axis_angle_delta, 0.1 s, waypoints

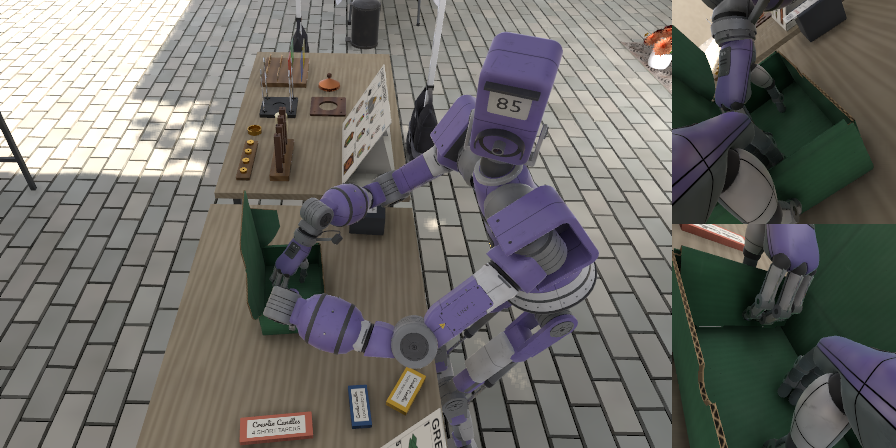R 540 -97 17, 1 -1 -100, 80 59 0, 45, tips 14 15 124, 20 76 125, 4 75 125, -13 77 122. L 555 43 40, 0 0 -100, 6 100 0, 21, tips 16 -30 123, 21 -65 124, 4 -66 124, -12 -67 121. Base. Camera 574 856 1108, -12 -73 -67, -99 14 1

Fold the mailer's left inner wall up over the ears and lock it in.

right position: -0.3 -0.1 -1.6; rotation: 0.96 0.28 0.09 0.9; gripper: 3.0; thumb: 0.2 0.6 0.0; index: 0.0 -0.2 0.0; middle: 0.0 -0.1 0.0; ring: 0.0 0.0 0.0
left position: 0.1 0.2 -0.6; rotation: -0.53 0.50 0.69 0.7; gripper: 0.3; thumb: 0.0 -1.2 -0.2; index: -0.1 0.7 -0.1; middle: 0.0 0.4 -0.1; ring: 0.0 0.0 0.0
base: 0.0 0.0 0.0
